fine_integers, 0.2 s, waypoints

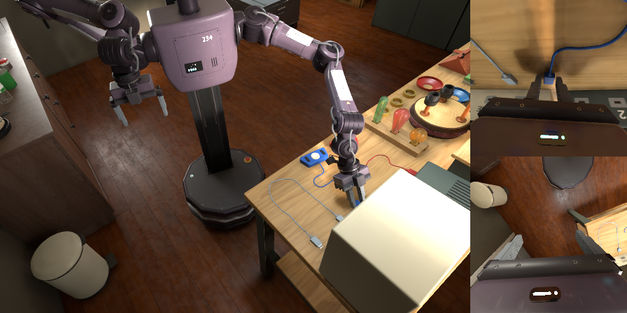R 382 -226 361, 0 0 -100, 0 100 0, 110. L 690 367 18, 55 9 -83, -17 99 0, 29. Base. Camera 1099 -103 891, -65 12 -75, 28 95 -10
38167,-22616,36082,-9,-31396,11,11000,68965,36736,1808,-2117,25432,646,2897,0,0,0

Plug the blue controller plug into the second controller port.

38163,-22576,36095,-9,-31406,3,11000,68973,36686,1727,-2117,25431,646,0,-32,2,3
